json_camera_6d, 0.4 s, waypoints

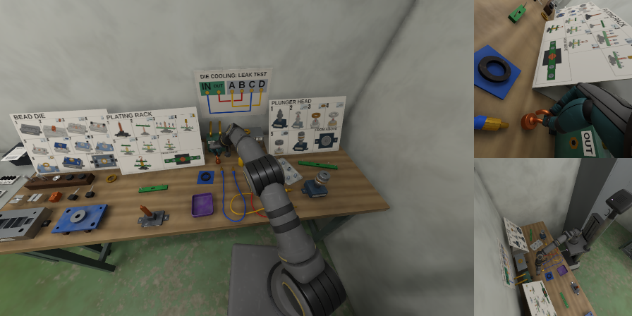R -104 -15 832, 5 57 82, -94 -25 23, 0, tips 12 34 104, 14 41 105, 6 37 58. Base. Head 3 47. Camera 661, 0 -68 -74
{"arm": {"position": [-0.104, -0.015, 0.832], "rotation": [-0.333, 0.781, -0.528, -0.942, -0.247, 0.227], "gripper": 0.000, "thumb": [0.012, 0.034, 0.104], "index": [0.014, 0.041, 0.105], "middle": [0.006, 0.037, 0.058]}, "base": [0.000, 0.000, 0.000], "head": [0.060, 0.827]}

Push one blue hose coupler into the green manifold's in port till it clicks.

{"arm": {"position": [-0.104, -0.021, 0.825], "rotation": [-0.333, 0.781, -0.528, -0.942, -0.247, 0.227], "gripper": 0.000, "thumb": [0.014, 0.046, 0.100], "index": [0.016, 0.030, 0.100], "middle": [0.006, 0.037, 0.054]}, "base": [0.000, 0.000, 0.000], "head": [0.059, 0.827]}
